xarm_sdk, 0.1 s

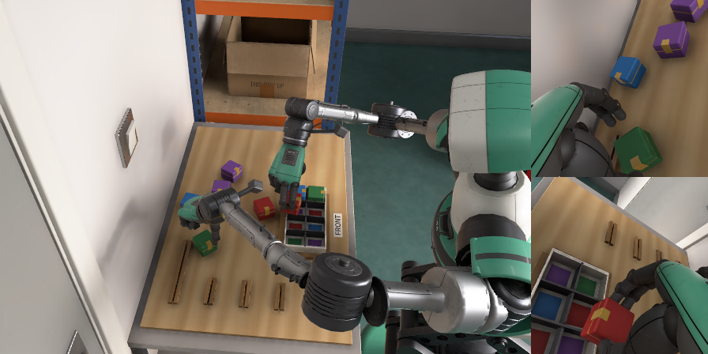R 476 -86 102, 0 0 -100, 9 100 0, 39, tips 15 19 124, 24 73 125, 6 73 125, -10 43 56, -22 42 51. L 657 43 75, 0 0 -100, -76 64 0, 60, tips 15 -9 124, 24 -84 125, 7 -84 125, -10 -40 66, -22 -39 59. Base. Camera 345 778 1016, 16 -70 -70, -97 -23 1
right.set_servo_cartesian([475.6, -85.8, 101.9, 179.8, 0.1, 175.0])
right.set_gripper_position(350)
right.move_thumb(14.8, 18.5, 124.3)
right.move_index(24.0, 72.9, 125.3)
right.move_middle(6.4, 73.2, 125.3)
right.move_ring(-9.7, 43.1, 55.8)
right.move_little(-22.0, 41.7, 51.1)
left.set_servo_cartesian([657.3, 43.0, 74.9, -179.9, 0.0, -130.1])
left.set_gripper_position(527)
left.move_thumb(14.8, -9.4, 124.0)
left.move_index(23.7, -83.7, 125.0)
left.move_middle(6.8, -84.3, 125.1)
left.move_ring(-9.9, -40.2, 65.8)
left.move_little(-21.7, -38.8, 59.4)
base.move(0.0, 0.0, 0.0)

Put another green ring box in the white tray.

right.set_servo_cartesian([459.3, -65.4, 87.8, 179.7, -0.4, 186.9])
right.set_gripper_position(220)
right.move_thumb(16.3, 30.6, 122.3)
right.move_index(23.4, 66.4, 124.3)
right.move_middle(5.6, 66.6, 123.2)
right.move_ring(-9.8, 42.5, 55.9)
right.move_little(-21.5, 41.3, 51.1)
left.set_servo_cartesian([661.7, 46.3, 74.0, -179.7, 0.4, -129.2])
left.move_thumb(14.9, -9.5, 124.0)
left.move_index(23.6, -83.4, 124.9)
left.move_middle(6.8, -83.9, 125.1)
left.move_ring(-9.9, -40.2, 65.7)
left.move_little(-21.2, -38.8, 58.9)
base.move(0.1, -0.1, 0.0)
